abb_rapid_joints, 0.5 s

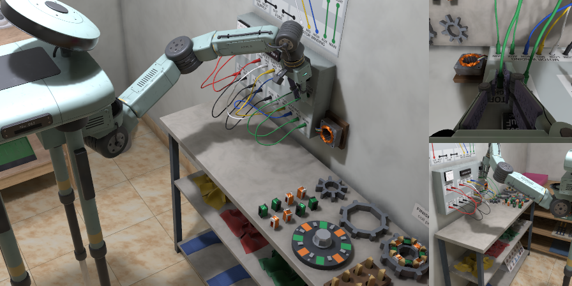R joints -17 115 77 70 -93 -99 -55, 829 -204 284, 33 0 -94, -1 100 0, 10. Torso joints 610. Base. Camera -186 -1264 1223, 42 66 -62, 85 -53 1
MoveAbsJ [-17.5,114.6,77.2,69.9,-93.3,-98.9,-55.1], vmax, fine, tool0;
g_MoveTo 10.0;
Set_torso [609.8];
Set_base [0.0,0.0,0.0];

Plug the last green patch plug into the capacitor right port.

MoveAbsJ [-18.2,114.5,76.7,71.3,-93.0,-98.2,-55.9], vmax, fine, tool0;
g_MoveTo 25.0;
Set_base [0.3,0.0,0.0];
